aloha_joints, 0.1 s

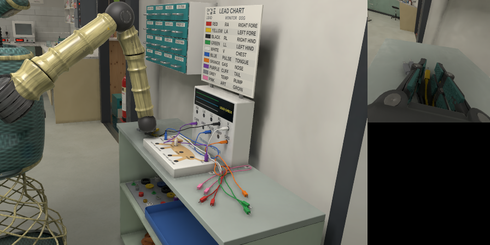R joints 129 -8 6 117 -61 62 -169, 713 62 790, 39 84 -37, 91 -42 1, 23. Torso joints 495. Base. Camera 55 -1498 1328, 47 84 -29, 88 -47 4
[2.254, -0.132, 0.096, 2.045, -1.056, 1.088, -2.954, 0.20, 0.495, 0.000, 0.000, 0.000]

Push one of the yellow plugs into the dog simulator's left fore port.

[2.259, -0.134, 0.095, 2.046, -1.057, 1.084, -2.950, 0.21, 0.494, 0.000, 0.000, 0.000]
